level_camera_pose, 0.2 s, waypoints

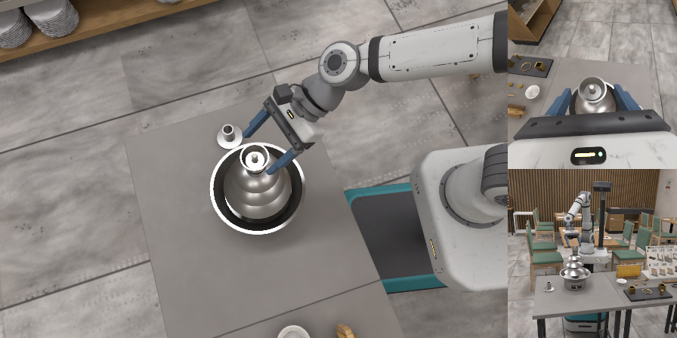R -10 657 263, -63 68 -37, -51 0 86, 80. Camera 999, -3 95 32, 100 4 0
R497664316437568463449500586080

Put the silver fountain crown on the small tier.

R505658320437568463449500586080
